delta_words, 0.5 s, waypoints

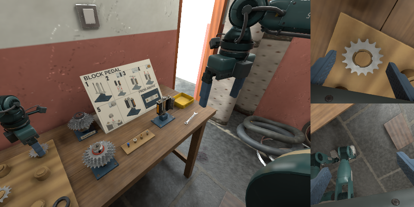R 187 205 332, 0 100 0, 91 0 41, 110. L -482 452 350, 0 100 0, 83 0 -56, 84. Base. Camera 509, 0 56 83, 100 0 0

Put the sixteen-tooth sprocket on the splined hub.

L down 12 B500500500
